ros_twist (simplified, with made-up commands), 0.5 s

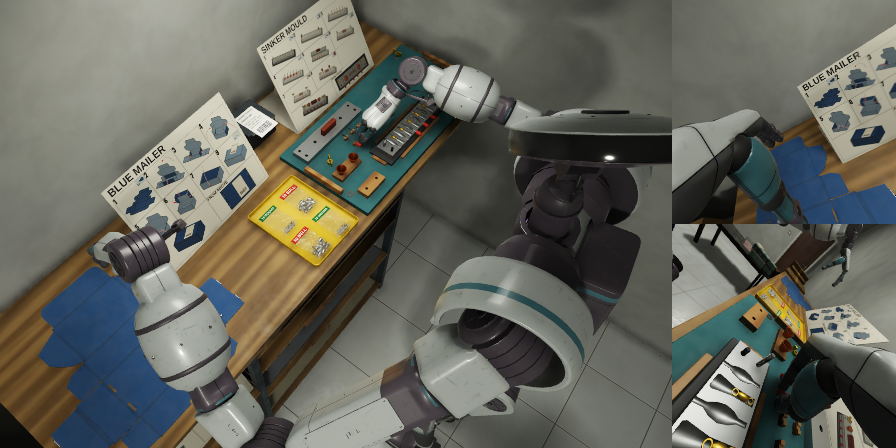R 574 -427 41, 30 3 -95, 20 98 9, 0, tips 21 44 153, 25 72 155, 9 54 83. L 728 371 264, 0 0 -100, -100 0 0, 119, tips 21 13 152, 30 -130 154, 6 -130 154. Base. Camera 91 633 1342, 26 -47 -84, -86 -52 3

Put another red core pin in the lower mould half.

right_twist: {linear: {x: -0.008, y: -0.003, z: 0.054}, angular: {x: 0.00, y: 0.00, z: 0.00}}
right_gripper: {position: 0.000}
right_thumb: {thumb_x: 0.000, thumb_y: 0.000, thumb_z: 0.000}
right_index: {index_x: 0.000, index_y: 0.000, index_z: 0.000}
right_middle: {middle_x: 0.000, middle_y: 0.001, middle_z: -0.002}
left_twist: {linear: {x: 0.000, y: 0.000, z: 0.000}, angular: {x: 0.00, y: 0.00, z: 0.00}}
left_gripper: {position: 0.119}
left_thumb: {thumb_x: 0.000, thumb_y: 0.000, thumb_z: 0.000}
left_index: {index_x: 0.000, index_y: 0.000, index_z: 0.000}
left_middle: {middle_x: 0.000, middle_y: 0.000, middle_z: 0.000}
cmd_vel: {linear: {x: 0.000, y: 0.000}, angular: {z: 0.000}}
